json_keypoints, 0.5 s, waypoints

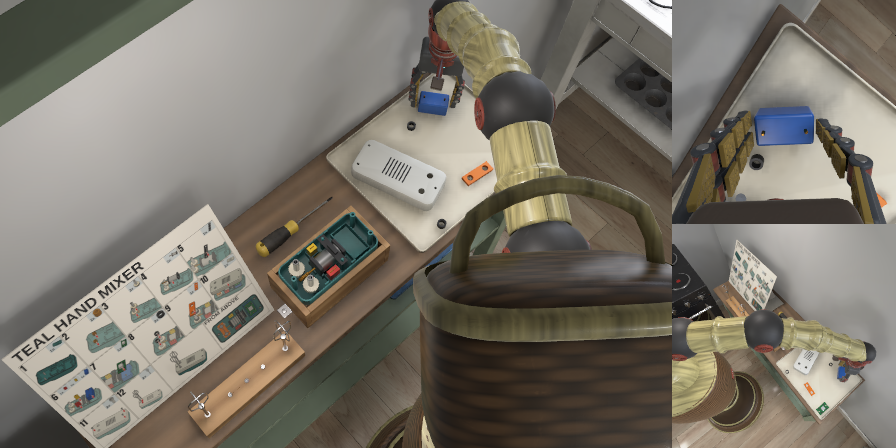R 778 -173 47, 1 0 -100, -49 -87 0, 73. Base. Camera -38 339 1439, 39 -13 -91, -33 -94 -1
{"arm": {"points": [777.2, -172.5, 166.7, 800.9, -132.2, 46.7, 754.8, -213.5, 46.7]}, "base": [0.0, 0.0, 0.000]}

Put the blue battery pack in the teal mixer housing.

{"arm": {"points": [776.8, -172.5, 172.2, 797.2, -137.9, 52.2, 757.6, -207.7, 52.2]}, "base": [-0.1, -0.1, 0.000]}
